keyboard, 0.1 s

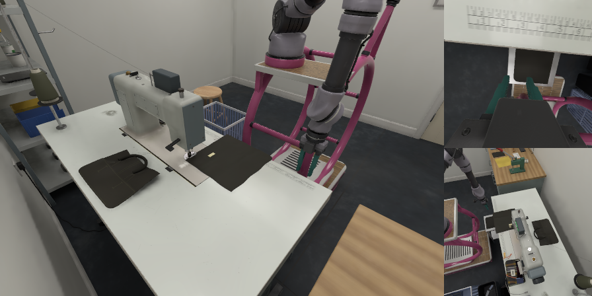R 305 554 615, -7 100 -5, -73 -1 69, 34. Camera 1287, 0 59 81, 100 1 0

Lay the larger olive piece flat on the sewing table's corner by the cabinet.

> a2 f24 s2
